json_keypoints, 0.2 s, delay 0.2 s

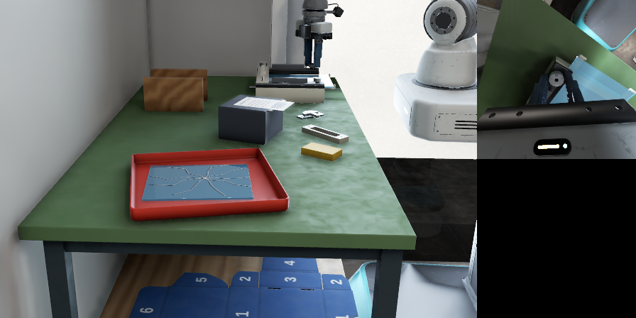R 390 -243 73, -1 1 -100, -65 76 1, 28. Base. Camera 435 1506 402, 9 -93 -34, -99 -10 0
{"arm": {"points": [391.3, -244.1, 192.6, 405.6, -261.5, 72.4, 374.8, -225.2, 72.9]}, "base": [0.0, 0.0, 0.000]}

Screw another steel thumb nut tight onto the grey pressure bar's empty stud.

{"arm": {"points": [391.0, -243.6, 192.0, 413.9, -241.0, 71.9, 366.4, -245.8, 72.2]}, "base": [0.1, 0.0, 0.000]}
